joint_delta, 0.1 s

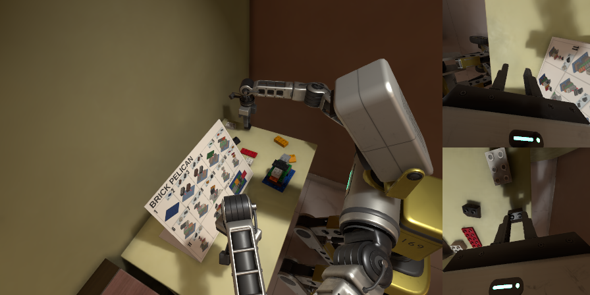R joints 89 36 -89 51 -91 90 9, 586 -323 50, 0 0 -100, 11 -99 0, 24. L joints 117 71 -95 124 -71 102 -41, 330 280 171, 0 0 -100, 99 -10 0, 33. Torso joints 246. Base. Camera 206 495 851, 38 -56 -73, -87 -49 -8

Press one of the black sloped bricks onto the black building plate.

R535512508535507540383490 B500500500
